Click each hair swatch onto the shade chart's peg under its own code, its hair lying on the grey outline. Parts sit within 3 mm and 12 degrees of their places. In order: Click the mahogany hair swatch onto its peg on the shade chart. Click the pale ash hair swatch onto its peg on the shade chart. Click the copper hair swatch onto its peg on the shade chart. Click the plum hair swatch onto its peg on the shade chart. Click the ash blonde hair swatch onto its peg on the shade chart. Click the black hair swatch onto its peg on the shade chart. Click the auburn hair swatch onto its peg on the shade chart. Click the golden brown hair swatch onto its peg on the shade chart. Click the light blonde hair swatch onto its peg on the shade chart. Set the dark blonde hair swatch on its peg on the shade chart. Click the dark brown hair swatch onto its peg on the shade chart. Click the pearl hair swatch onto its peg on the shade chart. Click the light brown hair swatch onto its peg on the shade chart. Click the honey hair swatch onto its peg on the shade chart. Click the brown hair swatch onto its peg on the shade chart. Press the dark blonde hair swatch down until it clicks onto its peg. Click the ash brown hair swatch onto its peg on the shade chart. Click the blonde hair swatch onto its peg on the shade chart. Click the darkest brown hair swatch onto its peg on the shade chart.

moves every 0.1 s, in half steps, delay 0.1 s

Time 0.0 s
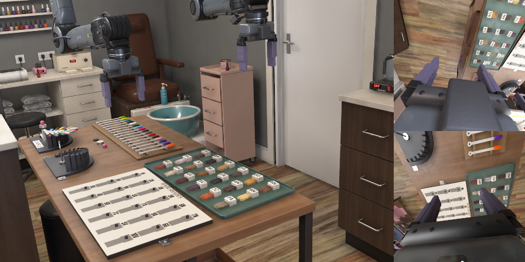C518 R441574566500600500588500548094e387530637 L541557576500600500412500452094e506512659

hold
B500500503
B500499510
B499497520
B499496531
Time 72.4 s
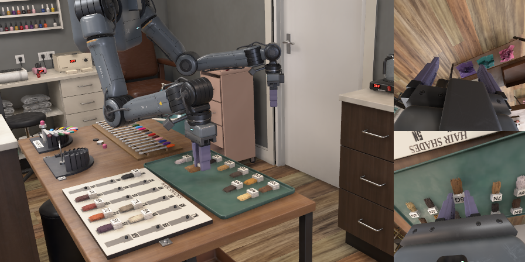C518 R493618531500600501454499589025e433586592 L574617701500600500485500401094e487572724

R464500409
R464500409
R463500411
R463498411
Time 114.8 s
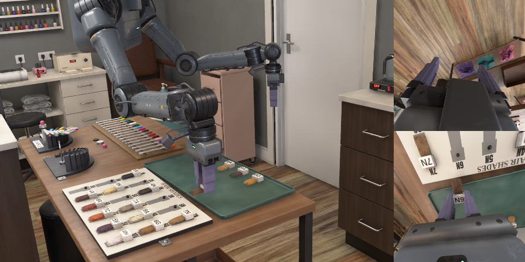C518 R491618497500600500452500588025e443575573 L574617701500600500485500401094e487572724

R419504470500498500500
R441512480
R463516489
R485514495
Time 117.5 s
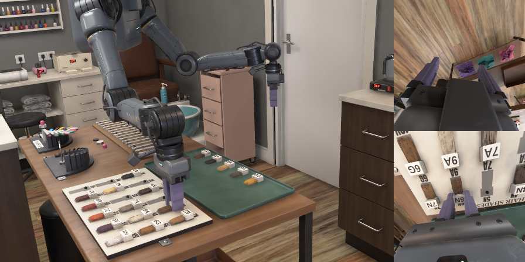C518 R476625492500600500452500588025e437577573 L574617701500600500485500401094e487572724

hold
hold
R500498500
R502486501
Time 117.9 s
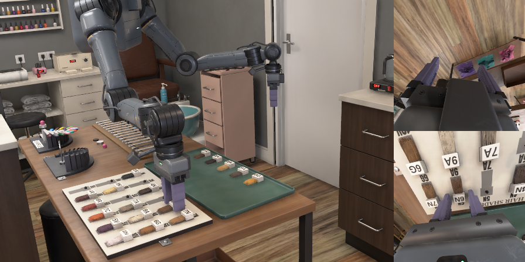C518 R476624492500600500452500588041e437577574 L574617701500600500485500401094e487572724

R509472504
R531470519
R554476535502498501500
R572488548
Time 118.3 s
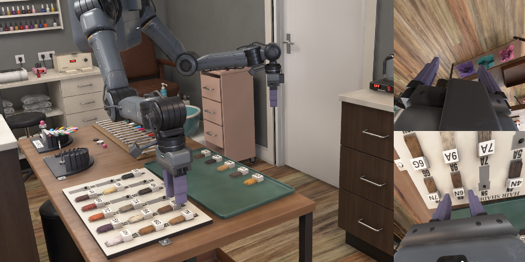C518 R481619495500600500452500587041e440577575 L574617701500600500485500401094e487572724

R580496555
R584500556
R584500556
R584500556
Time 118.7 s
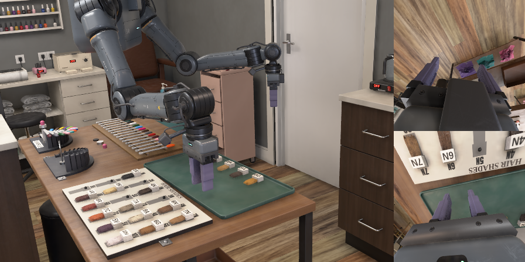C518 R499618507500600500451499587041e446577579 L574617701500600500485500401094e487572724

R584500556500498500500
R584500556
R582500555
R577502553
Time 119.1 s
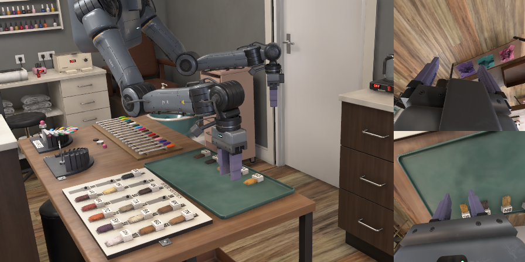C518 R518618520499600500450500587041e454575581 L574617701500600500485500401094e487572724

R570502548
R552508534
R534512521
R515512510
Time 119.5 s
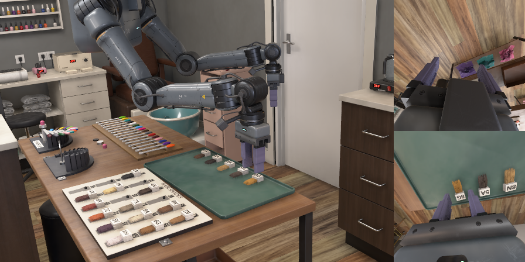C518 R531619529499600500450500587041e460572583 L574617701500600500485500401094e487572724

R505510504
hold
hold
hold
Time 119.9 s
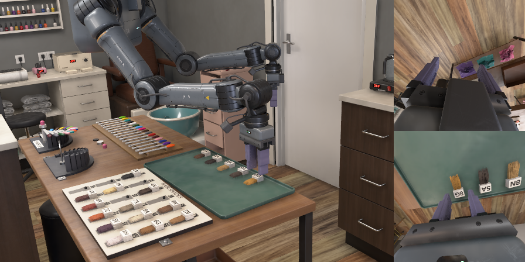C518 R533621530500600500450499587041e460572583 L574617701500600500485500401094e487572724

R498508499500490500500
R497516501500484500500
R497522501500488500500
R498524499
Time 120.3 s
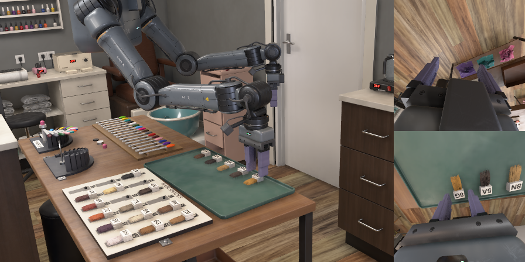C518 R532623530500600500444499583041e460572584 L574617701500600500485500401094e487572724

R500520500
R500512500
hold
hold
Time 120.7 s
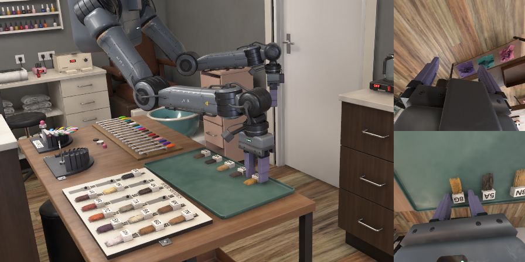C518 R532627530500600500443499582041e460572584 L574617701500600500485500401094e487572724

R500500500498500499460
hold
hold
hold
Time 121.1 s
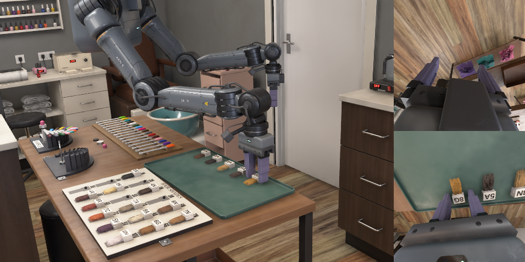C518 R532627530500600500443500582030e459572584 L574617701500600500485500401094e487572724

hold
hold
R500498500
R498484499
R494470499
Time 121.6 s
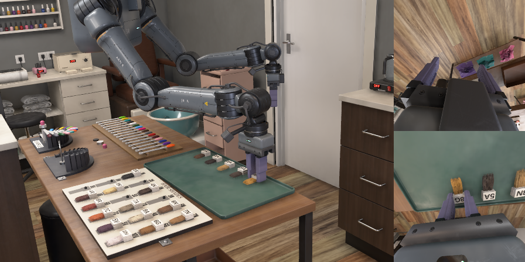C518 R532626530500600500443500582025e459573584 L574617701500600500485500401094e487572724

R471462499502502501500
R445462500
R420476499500502500500
R406492501500502500500
